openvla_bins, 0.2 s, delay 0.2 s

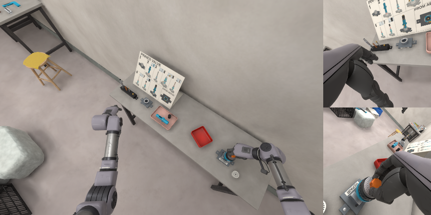R 444 297 858, 1 45 89, -93 -34 18, 19, tips 16 30 124, 22 63 125, 5 65 125, -12 43 56, -28 40 51. L -276 65 882, 0 45 89, 4 89 -45, 96, tips 15 12 123, 26 -105 124, 5 -106 125, -16 -106 122, -40 -102 103. Base. Camera 1033, 0 -45 -89

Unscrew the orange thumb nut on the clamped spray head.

129 128 128 129 90 54 12 128 128 128 128 128 128 128 128 128 128 128 128 128 128 128 128 128 128 128 128 128 255 128 128 128 128 128 128 128 128 128 128 128 128 128 128 128 128 128 128
